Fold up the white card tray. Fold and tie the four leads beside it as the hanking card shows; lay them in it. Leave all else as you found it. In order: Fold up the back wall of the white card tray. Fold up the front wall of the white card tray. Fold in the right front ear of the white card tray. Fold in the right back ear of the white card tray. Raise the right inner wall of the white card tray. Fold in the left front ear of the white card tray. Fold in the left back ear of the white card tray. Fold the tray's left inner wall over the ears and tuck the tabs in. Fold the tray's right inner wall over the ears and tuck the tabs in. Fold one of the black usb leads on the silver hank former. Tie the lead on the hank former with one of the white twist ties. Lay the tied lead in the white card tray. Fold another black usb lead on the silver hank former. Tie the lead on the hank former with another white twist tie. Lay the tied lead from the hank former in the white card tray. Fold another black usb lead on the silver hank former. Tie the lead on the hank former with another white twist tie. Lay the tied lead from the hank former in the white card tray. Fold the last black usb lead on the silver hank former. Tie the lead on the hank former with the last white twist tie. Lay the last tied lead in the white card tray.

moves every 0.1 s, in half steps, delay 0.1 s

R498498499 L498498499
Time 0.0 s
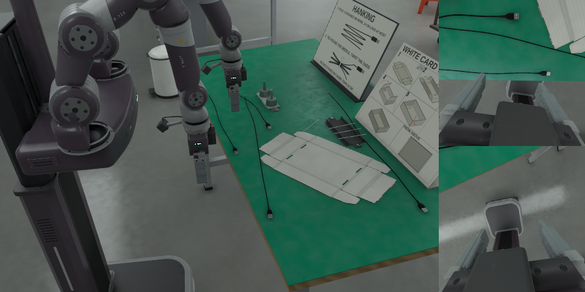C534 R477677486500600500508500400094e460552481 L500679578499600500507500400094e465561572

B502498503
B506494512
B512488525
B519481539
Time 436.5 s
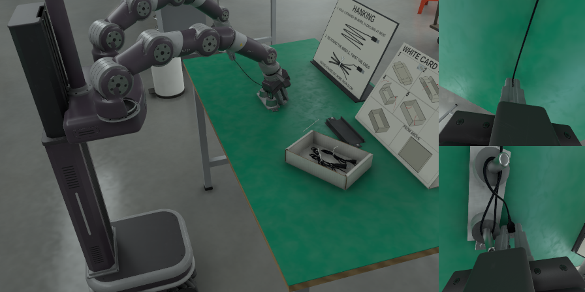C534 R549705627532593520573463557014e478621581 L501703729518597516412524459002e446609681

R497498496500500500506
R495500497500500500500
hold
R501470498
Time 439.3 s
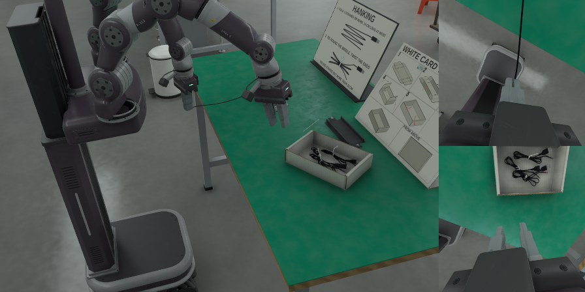C534 R533664518520598496580482443029e462573531 L463691593499600502559502419002e432575607

L615424408493456492500
L619404435487460482500
L622390459481462472500
L625386481476460468500
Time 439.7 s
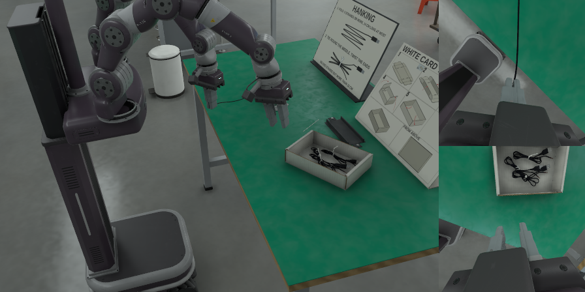C534 R533664518520598496580482443029e462573531 L491672575510599495582489444002e435575605

L631390500475460465500
L636398516475458465500
L638404533476456468500
L636420541474454471500
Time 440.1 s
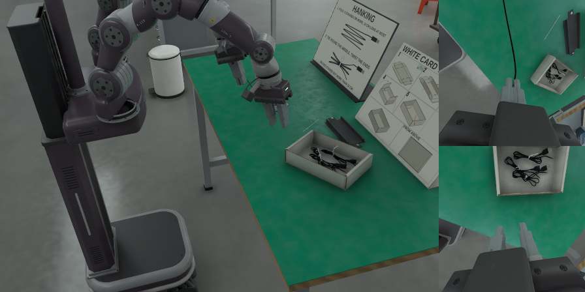C534 R533664518520598496580482443029e462573531 L516653576532594486589465470002e438573611

L632444541473452475500
L636470541470448476500
L649488547465444475500
L639502544465448475500
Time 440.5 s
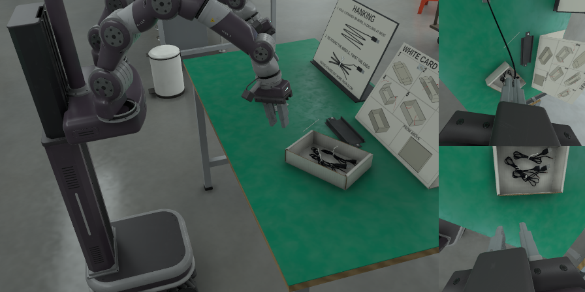C534 R533664518520598496580482443029e462573531 L544644585552584484585449511002e450584614

L608512535472460476500
L577528512478474477500
L558552487482486477500
L552586464484494474500
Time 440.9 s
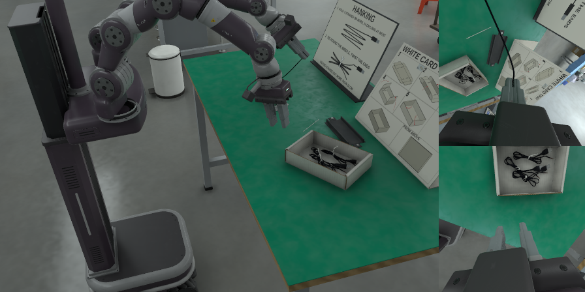C534 R533663518520598496580482443029e462573531 L567650589569570484569442543002e460599614

L552620448485500468500
L537640440488504471500
L512642441496508487500
L485632445504512502500
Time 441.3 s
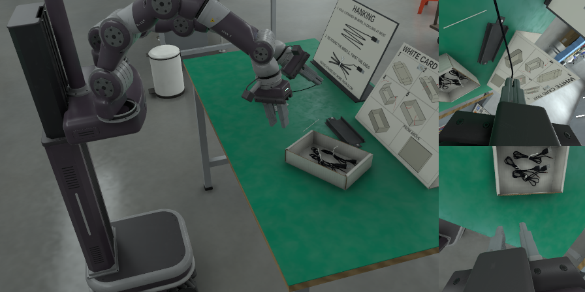C534 R533664518520598496580482443029e462573531 L575677578579558478560435546002e464625609

L455614448512516508500
L428592447520522515500
L395562451534532531500
L367536457544542545500
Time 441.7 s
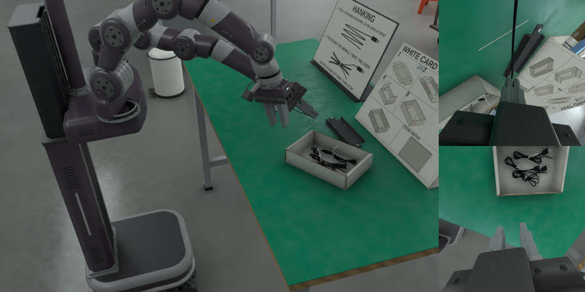C534 R533664518520598496580482443029e462573531 L565696568571566476570436532002e462629603

L349514470550552552500
L338504487550556551500
L332498508548562547500
L329498531543566542500
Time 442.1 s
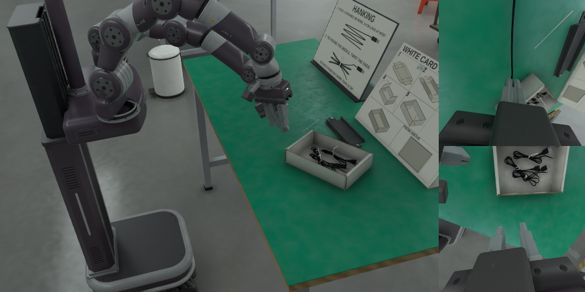C534 R533664518520598496580482443029e462573531 L534699563536592483590461483002e457610598

L334498556536568539500
L344498577532570534500
L358498598524570528500
L381496601516562522500
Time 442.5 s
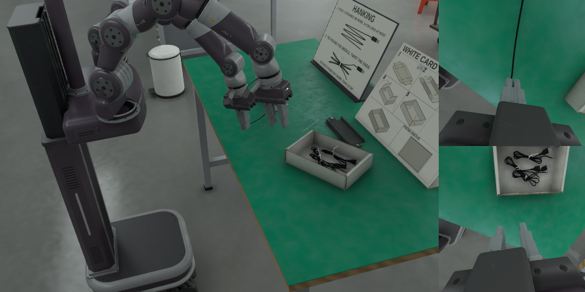C534 R533664518520598496580482443029e462573531 L502699574508600496575491435002e449594601

L431496564509538514500
L474498525
hold
hold
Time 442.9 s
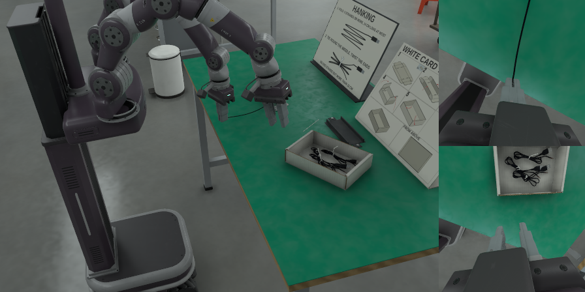C534 R533664518520598496580482443029e462573531 L490698585500600501559500419002e447589605

hold
hold
R495496504 L498498504
R497496505 L498498504
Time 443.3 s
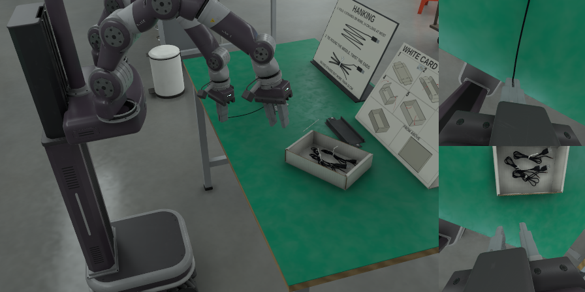C534 R533664518520598496580482443029e462573531 L490698585500600501559501419002e447589605

L498498504
hold
hold
L464496562500530500500
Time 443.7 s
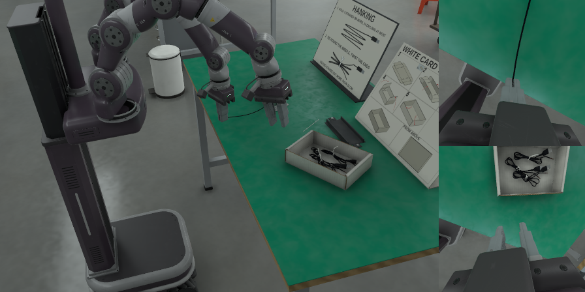C534 R533663519520598496580482443029e462573531 L490698586500600501559501419002e447589605

L433494623500558500500
L432490659500570500500
L451486666502572501500
R497498501 L479480669504572502500
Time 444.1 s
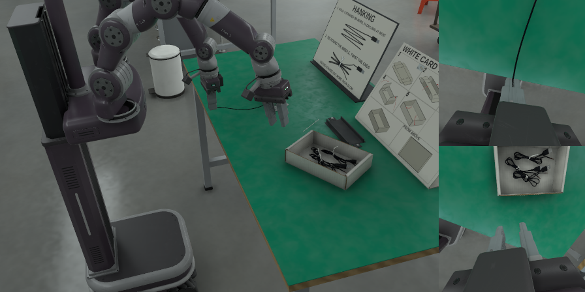C534 R533663519520598496580482443029e462573531 L478697614501600499517499401002e441580621

L503470666504572502500
L528456656504568500500
L549440642505566498500
L572422622507564495500
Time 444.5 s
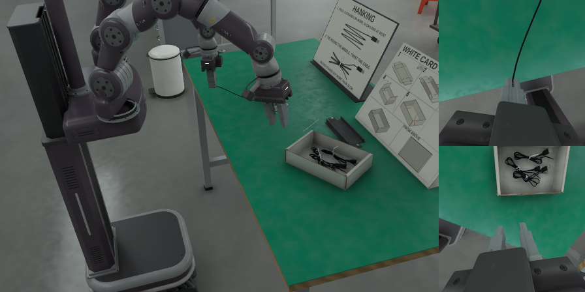C534 R533663519520598496580482443029e462573531 L484686649501600499462500407002e439576639

L595410605509564491500
L615410586515566480500
L633422570520572470500
L646442557525578465500
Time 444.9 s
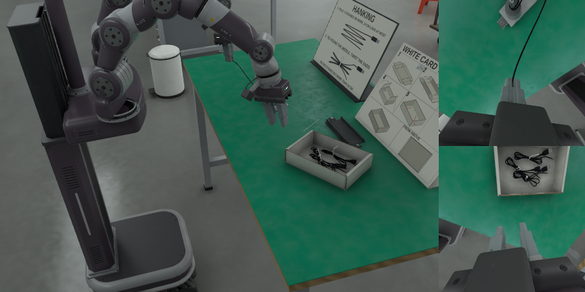C534 R533663519520598496580482443029e462573531 L505671664513599505428513432002e441576646

L657462545530584468500
L659486532533584470500
L652506519535578471500
L619522514530558477500
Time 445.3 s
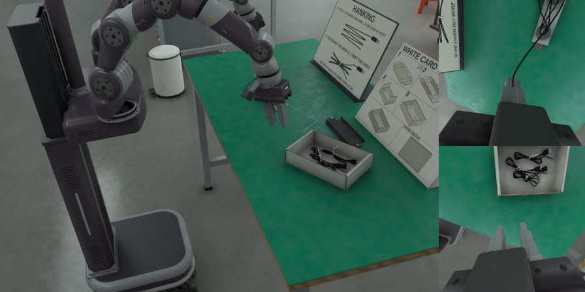C534 R533663519520598496580482443029e461573531 L537668672536593510408538487002e453589649

L583534513523538482500
L554556521514522489500
L535574529510512494500
L515572528504504497500
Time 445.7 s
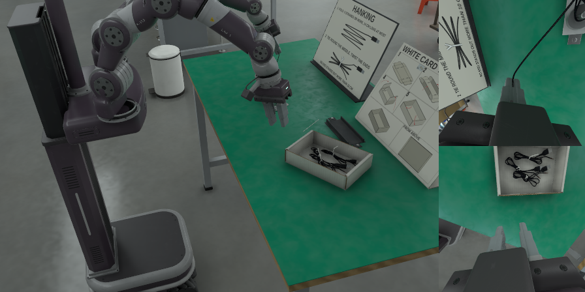C534 R533663519520598496580482443029e461573531 L550679676545588513411544509002e461605651

L494560524500496500500
L463554524492482507500
L429556524485468517500
L392554517475452527500
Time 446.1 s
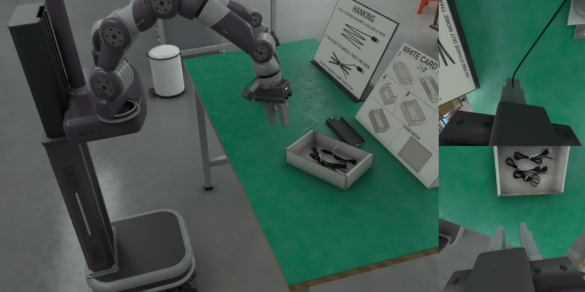C534 R533663519520598496580482443029e461573531 L544692681539591513408540497002e461610654

L367546506470438532500
L372528491471432530500
L391514476476430526500
L398504454479422523500
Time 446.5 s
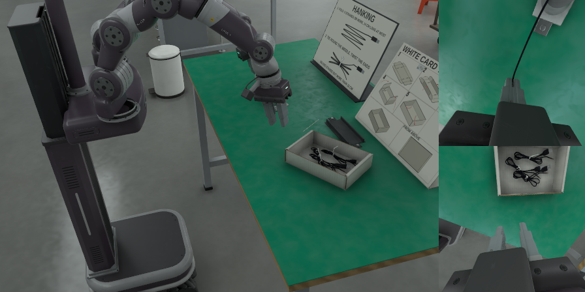C534 R533663519520598496580482443029e461573531 L519699679516598507416517449002e456602656

L396500431480412521500
L405498409485406517500
L422498390489404512500
L445498380494404508500
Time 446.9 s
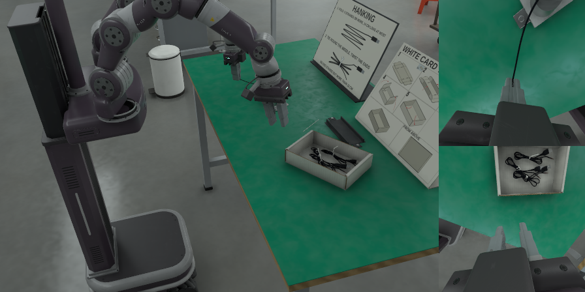C534 R533663519520598496580482443029e461573531 L499699659502600502472502404002e452592648

L468498374495404504500
L496496372495404502500
L517494374496404500500
L544490383497404496500
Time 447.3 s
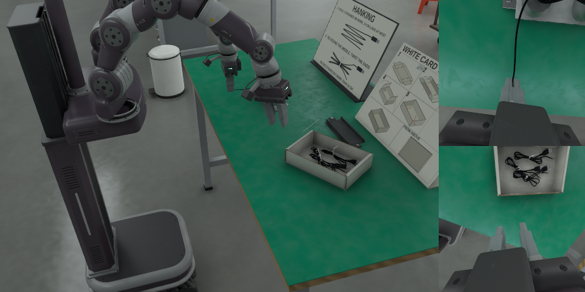C534 R533663519520598496580482443029e462573531 L499699636500600501532501405002e452589634

L564484393495404493500
L581474411492406485500
L594466431489408478500
L605460457484408474500
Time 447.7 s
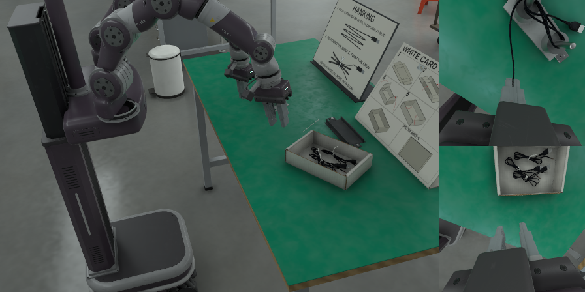C534 R533663519520598496580482443029e461573531 L515694618507600500584494446002e456594624

L610460478482406470500
L606472498479410471500
L598488510477416475500
L583502518477428479500
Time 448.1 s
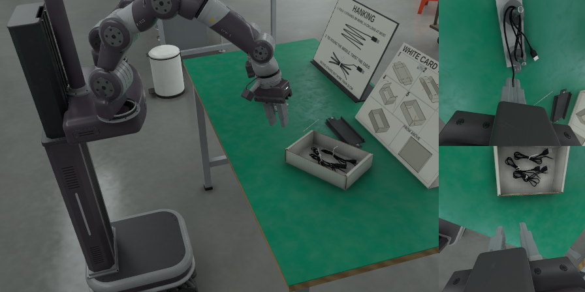C534 R533663519520598496580482443029e461573531 L536690617526597498596474508002e460601624

L570512522481438481500
L569534536477436479500
L576552550473428477500
L567556570469422477500
